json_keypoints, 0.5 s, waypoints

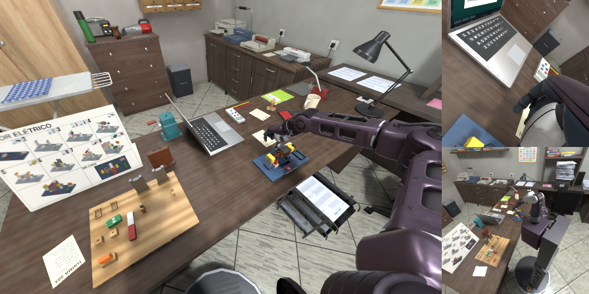R 551 -332 142, 0 -1 -100, 95 31 -1, 30, tips 12 10 104, 12 69 105, 5 36 62, -8 34 55, -18 33 50. Base. Head -13 46. Camera 130 -21 614, 68 -15 -72, -22 -98 0
{"arm": {"points": [551.6, -330.7, 261.9, 527.2, -339.4, 142.1, 575.1, -323.8, 141.8], "thumb": [12.5, 9.5, 104.2], "index": [12.4, 68.9, 105.3], "middle": [5.4, 36.3, 62.2], "ring": [-8.1, 33.9, 54.7], "little": [-18.2, 32.8, 49.8]}, "base": [0.0, 0.0, 0.000], "head": [-0.219, 0.799]}

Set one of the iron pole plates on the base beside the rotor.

{"arm": {"points": [539.5, -136.3, 281.1, 515.4, -144.0, 161.1, 563.0, -128.0, 161.0], "thumb": [12.2, 9.4, 104.1], "index": [12.9, 68.9, 105.2], "middle": [5.4, 36.3, 62.3], "ring": [-8.1, 33.9, 55.1], "little": [-17.4, 32.8, 50.3]}, "base": [-0.1, 0.0, 0.000]}
